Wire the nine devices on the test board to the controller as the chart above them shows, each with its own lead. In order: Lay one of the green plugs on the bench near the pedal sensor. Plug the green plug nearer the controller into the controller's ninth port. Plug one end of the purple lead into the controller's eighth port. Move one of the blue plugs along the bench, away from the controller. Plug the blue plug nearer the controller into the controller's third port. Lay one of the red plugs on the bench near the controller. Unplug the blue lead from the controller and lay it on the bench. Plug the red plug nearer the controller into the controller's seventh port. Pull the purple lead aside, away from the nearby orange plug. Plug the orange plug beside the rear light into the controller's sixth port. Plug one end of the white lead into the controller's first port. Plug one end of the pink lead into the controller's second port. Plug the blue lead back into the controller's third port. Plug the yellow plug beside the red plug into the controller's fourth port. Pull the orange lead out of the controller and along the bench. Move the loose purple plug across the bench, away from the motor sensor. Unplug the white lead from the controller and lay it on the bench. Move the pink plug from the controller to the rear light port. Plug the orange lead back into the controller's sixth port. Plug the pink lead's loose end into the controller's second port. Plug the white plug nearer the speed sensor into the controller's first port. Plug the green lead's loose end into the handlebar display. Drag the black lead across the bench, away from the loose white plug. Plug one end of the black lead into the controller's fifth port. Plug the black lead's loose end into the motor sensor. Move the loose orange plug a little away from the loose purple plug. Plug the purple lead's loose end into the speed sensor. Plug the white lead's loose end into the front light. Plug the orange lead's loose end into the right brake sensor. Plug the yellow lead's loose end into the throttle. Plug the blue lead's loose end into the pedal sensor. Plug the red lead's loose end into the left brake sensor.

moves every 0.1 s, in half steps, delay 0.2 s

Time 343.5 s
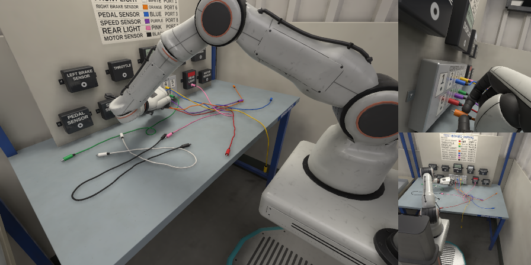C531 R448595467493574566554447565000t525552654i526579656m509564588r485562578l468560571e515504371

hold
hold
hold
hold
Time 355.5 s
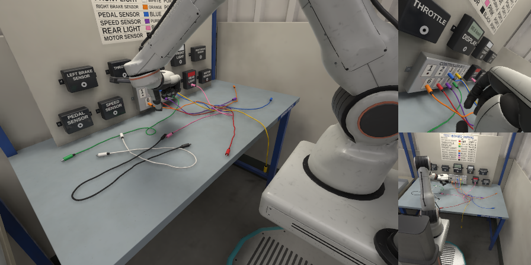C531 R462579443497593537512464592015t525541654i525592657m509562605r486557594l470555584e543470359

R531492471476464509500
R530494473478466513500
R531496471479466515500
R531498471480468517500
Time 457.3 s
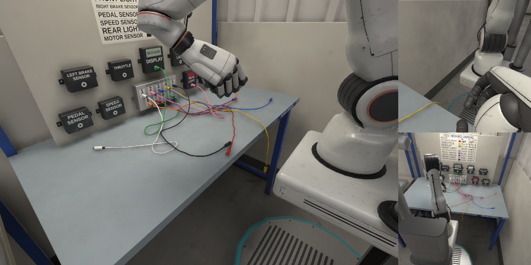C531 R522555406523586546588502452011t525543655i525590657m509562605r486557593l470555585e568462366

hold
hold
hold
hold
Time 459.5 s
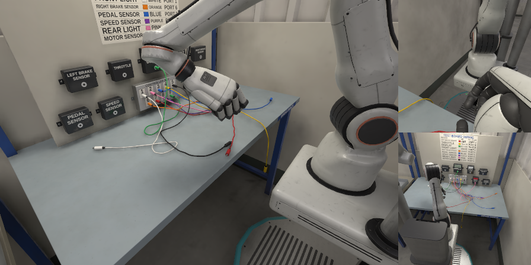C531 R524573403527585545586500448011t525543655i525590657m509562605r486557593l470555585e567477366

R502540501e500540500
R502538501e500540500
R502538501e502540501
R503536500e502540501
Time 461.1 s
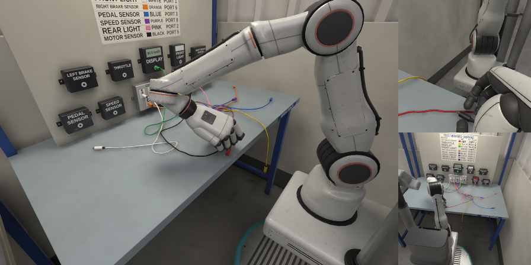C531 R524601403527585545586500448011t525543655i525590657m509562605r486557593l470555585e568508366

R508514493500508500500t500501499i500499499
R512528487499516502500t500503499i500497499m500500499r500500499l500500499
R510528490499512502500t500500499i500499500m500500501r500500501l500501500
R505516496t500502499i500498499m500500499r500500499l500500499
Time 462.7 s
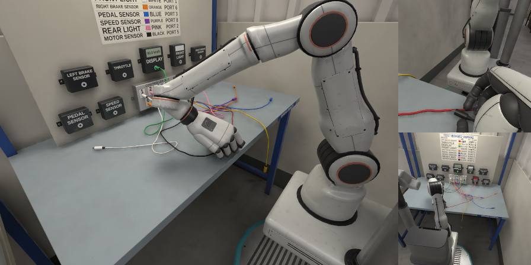C531 R525607400530586541581499442009t525544655i525588656m509561606r485557594l469556585e566509367

Rt500505500i500495500
R504506505t500504500i501495500
Rt500503500i500499500
Rt500503500i500501501
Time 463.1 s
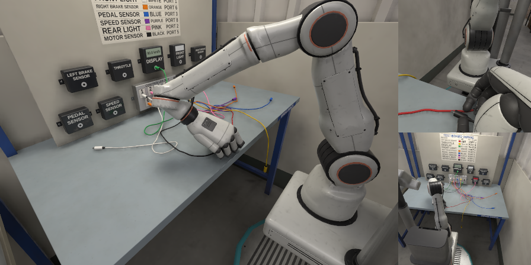C531 R525607400530586541581499442002t525549655i526584656m509561606r486557594l470556585e566509367

Rt500503500
Rt500504500
Rt500501499i500498500m500500499r500500499l501500499
Rt500503498i500495499m500500497r500500497l501500497
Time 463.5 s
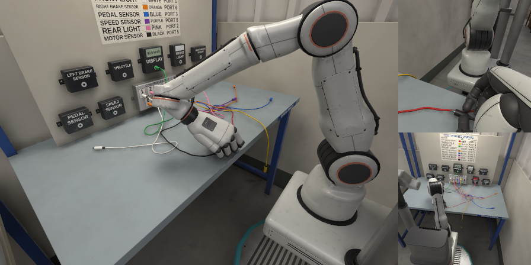C531 R525607400530587540581499442000t525553655i526583656m509562606r486557594l470556585e567509367

Rt500502498i500496499m500500496r500500496
Rl500501497
Rt500503499i500497499m500500498
Ri501496499m500500498r499501498
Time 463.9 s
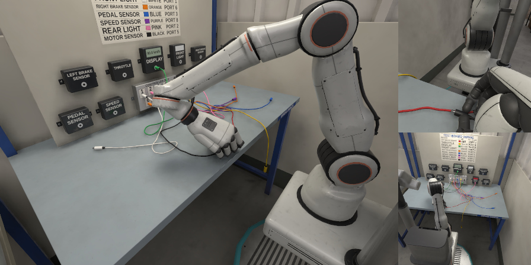C531 R525607400530586541581500442000t524553654i526581656m509562602r486557591l470556582e567509367

Rt501504498i501496498m500500498l500500499
Rt501505498i501495498m500500498l500500498
Rt501506498r500500498
Rt501507497i501494497m500500498
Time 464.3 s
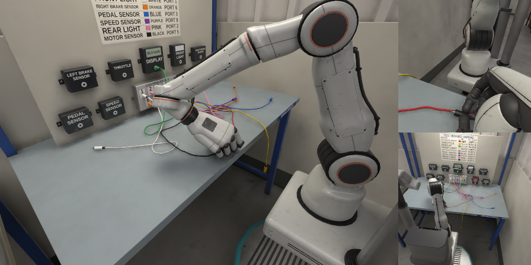C531 R525607400530586541581500442000t525553654i526580656m509562599r485558589l469557580e567509367

R502498504
R502492504
R502482504t501508496i501492496m500500499r500501498l501500499
R502474501t501509496m500501498l501501498
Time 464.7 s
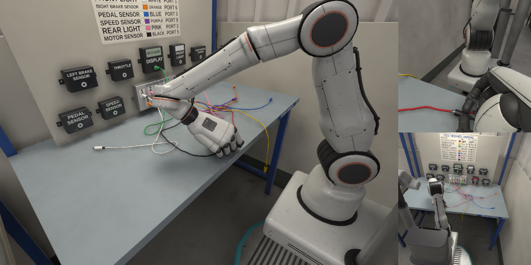C531 R525607401530586541581500442000t525553654i526581656m509562598r486558587l469557579e567509367

R503474500m500501496r500501496l501501497
R503478500t501510496i501491496m500500496r500501496l500501497
R502486501t501509496i501492496m500500496r500501496l500501497
Rm500501496r500501497l500501497
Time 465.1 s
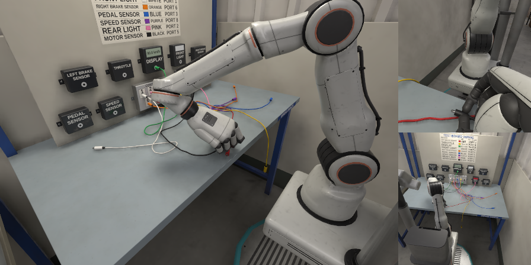C531 R526601401529586542581500442000t524554654i526581656m509563594r486559584l469558576e569508366

Rt501508496r500501497
Rm500501498r499502498
Rl500501499
R502494501e497494500
R502482501e499484502
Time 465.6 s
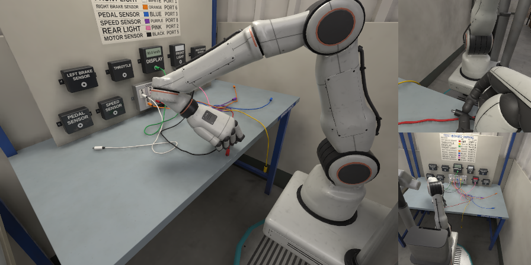C531 R526601401530586542581500442000t524554654i526581656m509564590r486560580l469559573e569508366

R503470500e500472500
R503460500e500464500
R502452501e500460500
R502450501e503458500
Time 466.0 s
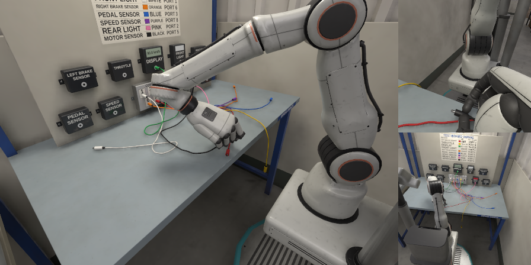C531 R526597401530586542581500442000t524554654i526581656m509564589r485561580l468560572e569505366

R503456500e500460500
R503460500e497460500
R503456500e499460502
R502458501e499460502
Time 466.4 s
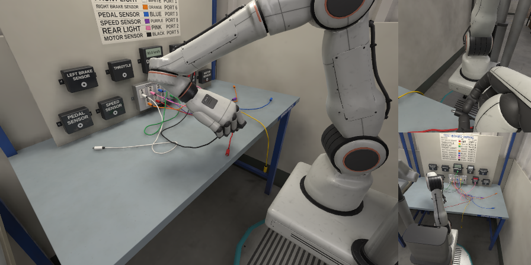C531 R526587401530586542581500442000t524554654i526581656m509564589r485561580l468560572e570496366

R502460501e497460500
R502458501e497460500
R503456500e500460500
R503460500e500460500
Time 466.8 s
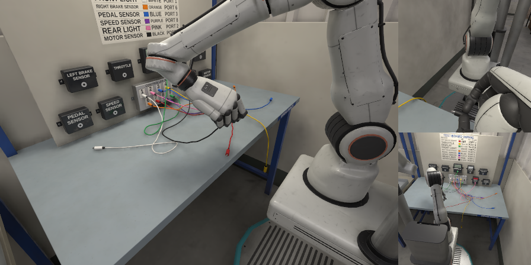C531 R525578401530586542581500442000t524554654i526581656m509564589r485561580l468560572e570487366

R503462500e497460500
R503460500e497460500
R502456501e500460500
R502458501e500462500
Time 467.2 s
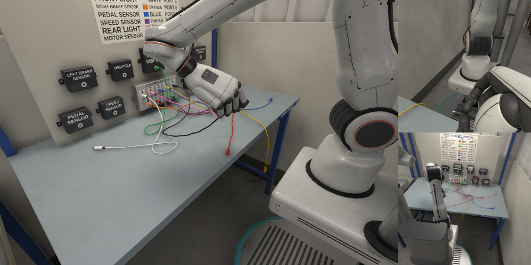C531 R526569401530586542581500442000t524554654i526581656m509564589r485561580l468560572e570478366

R503460500e499462502
R503462500e497462500
R502468501e496462502
R502476501e493466502
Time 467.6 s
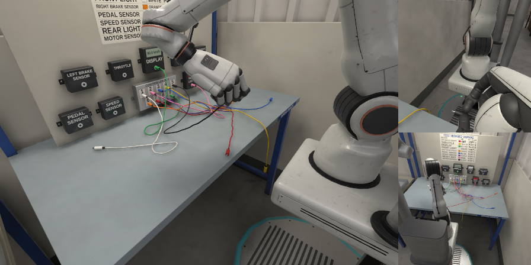C531 R525560401530586542581500442000t524554654i526581656m509564589r485561580l468560572e570469366

Re496482502
hold
hold
R503496500
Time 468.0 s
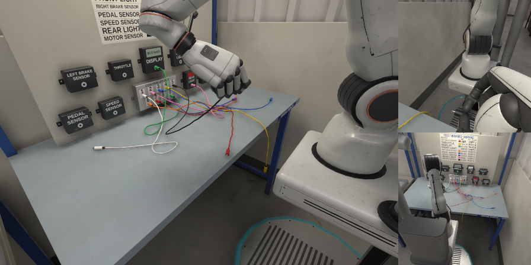C531 R525555401530586542581500442000t524554654i526581656m509564589r485561580l468560572e569462367

hold
hold
R488496519
R470494540
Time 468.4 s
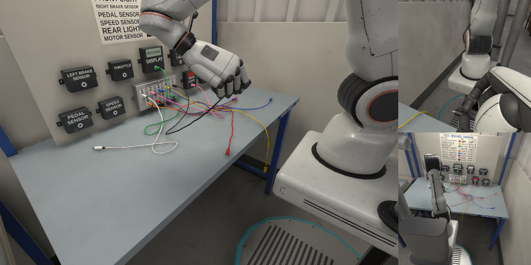C531 R525555401530586542581500442000t524554654i526581656m509564589r485561580l468560572e569462366

R448492563
R434492583t501510495i502490495
R431492593500498500500t502512494i503488494
R433492597502494501500t502514493i503486493
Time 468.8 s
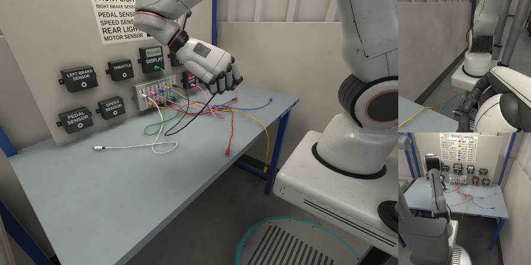C531 R519554409530586542581500442000t524554654i526581656m509564589r485561580l468560572e563466370

R440494600502486504500t502516492i503484491
R449494606502478504500t502518490i502483489
R465496611502472504500t502519490i502482489
R477498618502464507500
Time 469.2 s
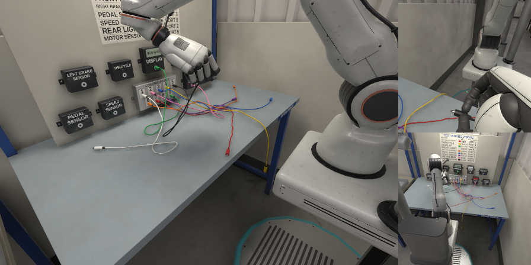C531 R503553430528587541583500445000t525554655i527580657m509564589r485561580l468560572e549477380

R495500621501456508500
R511502616500454510500
R525504611500454510500
R533508609500452510500
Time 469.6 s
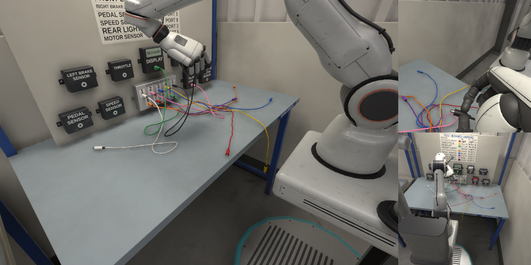C531 R497553455514588546594502467000t525554655i529580657m509564589r485561580l468560572e546481387

R541510605499450512500
R545510601499452512500
R549512601500452510500
R551516605498452509500
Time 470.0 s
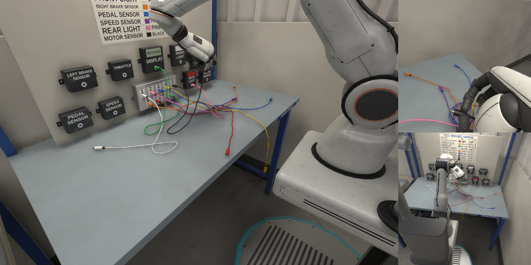C531 R503556480493589545600508500000t525554655i529580657m509564589r485561580l468560572e557474389

R553520604498452509500
R553524604500452510500t503519489
R553528607500452510500
R549532606498454509500
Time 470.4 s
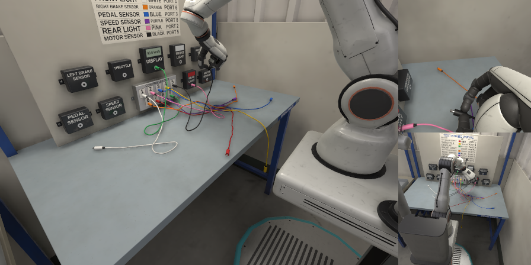C531 R512560502472589537593514535000t525554655i529580657m509564589r485561580l468560572e569469392

R541542605498458509500
R534550605501464508500
R524560602502474507500
R511568596504482505500
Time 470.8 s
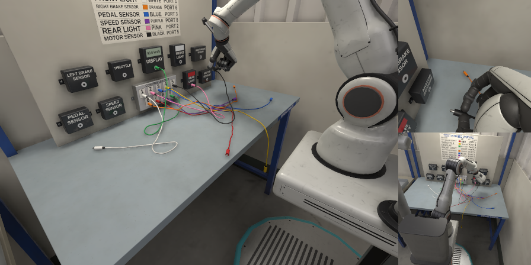C531 R521570528455587520572521566000t525554655i529580657m509564589r485561580l468560572e576474407

R499570582
R494564568
R491548548
R495532531t504519489
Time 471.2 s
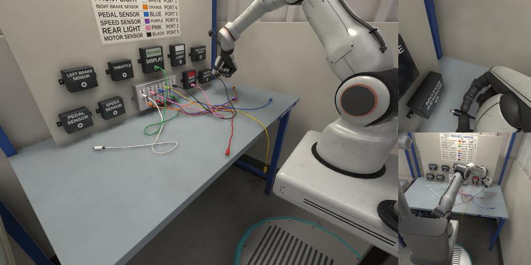C531 R523583546451586515563523574000t525554655i529580657m509564589r485561580l468560572e575486420

R498514513
hold
Rt504517490i500483489
Rt503513493i499487492m500501499r500501498l500500499
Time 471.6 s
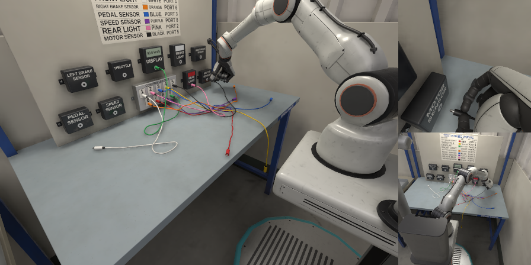C531 R522592554451586515563523574000t525554655i529580657m509564589r485561580l468560572e573495427

R500498500t503508496i498491495m500501498
Ri499492495m500500499r500501499
Ri501492496l501500500
Ri501493496r500500501
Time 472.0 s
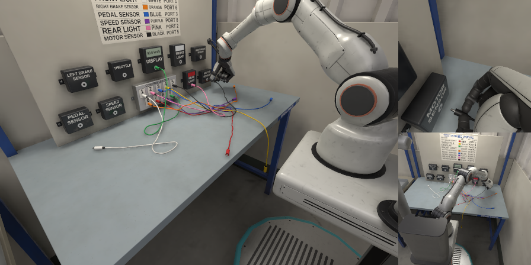C531 R522592554451585516563522574000t525554655i526580656m509565588r485562578l468560571e573495426

hold
hold
R494496501500498500500
R488496506498494499500
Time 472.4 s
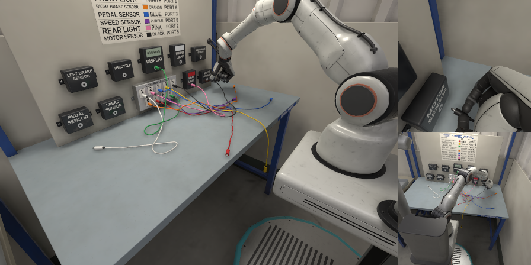C531 R522592554451585517563522574000t526554655i526580656m509564588r486562579l468560571e573495426

R484498508497492498500
R484498508495494496500t502509495i502492496m500500501l501500501
R487496508497496498500
R491496506500498500500
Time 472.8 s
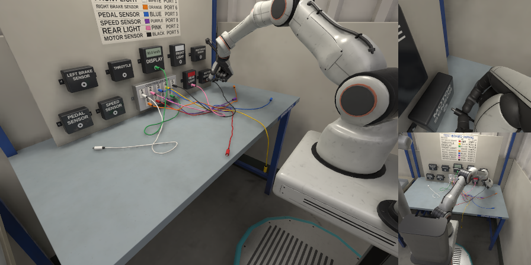C531 R519592556451586513561523576000t526554655i526580656m509564588r486562579l468560571e572498428

R495498504t502510495i501491495
R496498502t502509496i501492496
R496498502
R496496502
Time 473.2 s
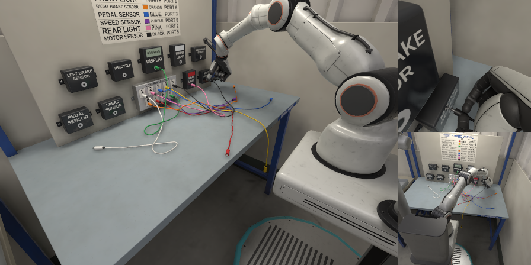C531 R517592557452587511560523577000t526554655i526580656m509564589r486562579l469560572e571502430

Rt502511494i502490495
Rt502513493i502488494
Rt502515492i502486492
Rt503517491i503485491
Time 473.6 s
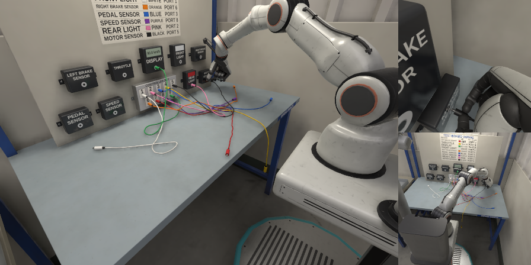C531 R517592558452587512560523577000t526554655i526580656m509564589r486562579l469560572e571502430

R498496499t503519489i503483490
Rt503515492i503486493
R497494500t502512493i502489494
R497492500t502510494i502491495
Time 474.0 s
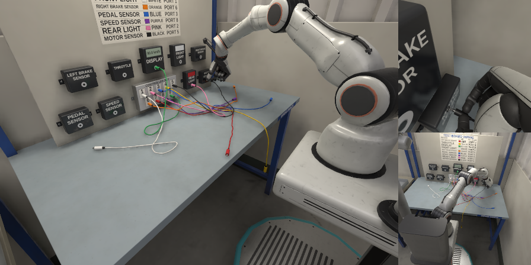C531 R516592558452587512560523577000t525554655i526580656m509564589r486562579l469560572e571502430

R497490500t502509496i501492496
Rt502508496i501493496
R499490502t502507497i501494497
hold
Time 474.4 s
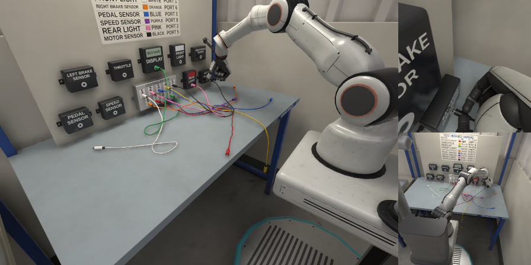C531 R516591558452587511560523577000t525554655i526580656m509564589r486562579l469560572e571503430

R497492500
Rt502506497i501495497
hold
Ri501494497
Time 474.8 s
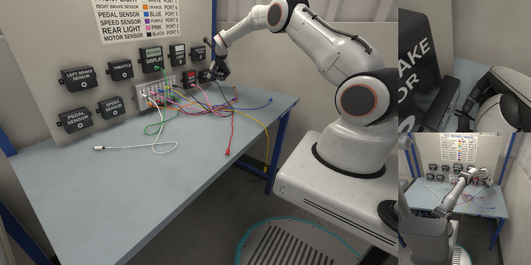C531 R516590558452587511560523577000t525554655i526580656m509564589r486562579l469560572e571503430

Rt502512494i502489494m500499502r500499501l501499501
Rt503518490i503483490
R497496500t503519490m500500501
Ri504482490m500500499r500500499
R494496501l500500499
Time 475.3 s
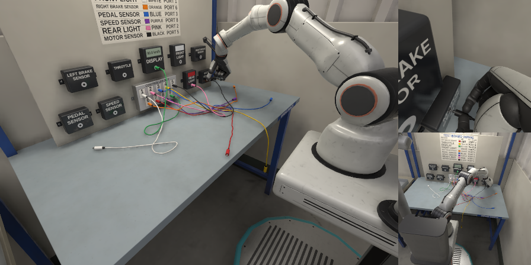C531 R516590558452587512560523577000t525554655i526581656m509563590r486561580l469559573e571503430

R493496502500502500500m500500499
R490496503t504520489
R490496503501502498500
R489494504501502498500
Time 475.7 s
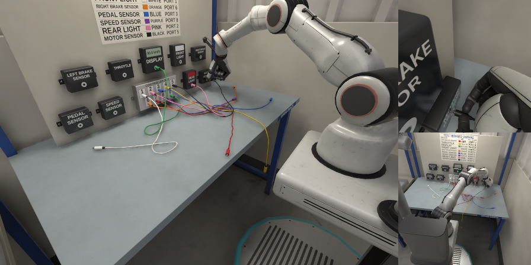C531 R516590558452587512560523576000t525554655i526580656m509564589r486561580l469559572e570503430

R486494505500502500500
R486494505500502500500
R486494505500502500500
R488494506500502500500
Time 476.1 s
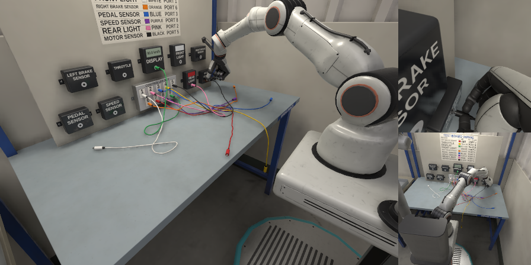C531 R515590559453587512562523575000t523554654i526581657m509564589r486561580l468559572e569505431

R489494504501502498500
R489494504503502500500t504519490
hold
R493494502502498501500
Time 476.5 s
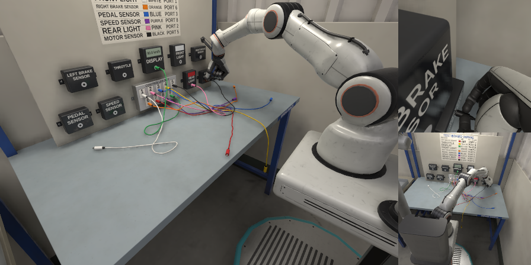C531 R514591559453588513564523573000t523554654i526581657m509564589r486561580l468559572e568507431

R500494500502494501500
hold
hold
R500496497500498500500
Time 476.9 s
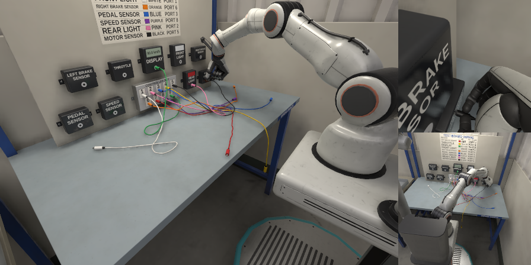C531 R514590560453587513563523574000t522554654i526581657m509564589r486561580l468559572e569506431

R502496497500496500500t504516492i503484491l501501500
R504496495t504513493i503487492r499501499
R504496495500498500500t503509496i502490495m500501499
Rt503508496i502492495
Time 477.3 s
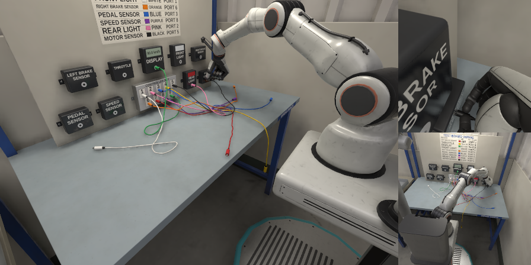C531 R514590560452587512561523575000t523554654i526581657m509564589r486561580l469559572e569506431

Rt502508496i501491495
hold
hold
Rt501504498i501496498
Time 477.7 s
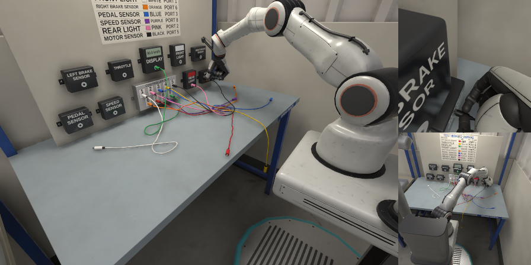C531 R514590559452587512561523576000t524554655i526581657m509565588r485562579l469560572e569505431

Rt500501500i501500500l500500501
Rt500499500i500501500l500500501
Rt500498500i500502500l501500500
Rt500497500i500503500l501500500
